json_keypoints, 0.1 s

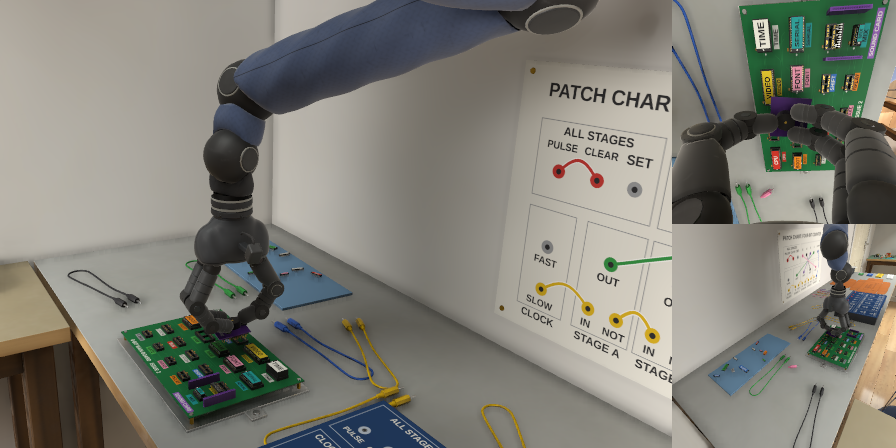R 498 -321 62, 1 0 -100, -64 76 -1, 12, tips 0 -19 158, 15 17 161, -15 16 160. Camera -346 -635 507, 94 18 -30, 20 -98 4
{"arm": {"points": [496.4, -320.3, 182.3, 508.2, -333.2, 62.5, 487.5, -308.6, 62.2], "thumb": [0.0, -18.6, 158.2], "index": [15.2, 16.7, 160.5], "middle": [-15.2, 15.6, 160.4]}}

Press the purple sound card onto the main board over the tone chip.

{"arm": {"points": [438.4, -329.4, 177.5, 445.6, -336.8, 57.6, 431.8, -322.2, 57.5], "thumb": [0.0, -12.0, 155.2], "index": [15.2, 8.2, 155.6], "middle": [-15.2, 8.1, 156.4]}}
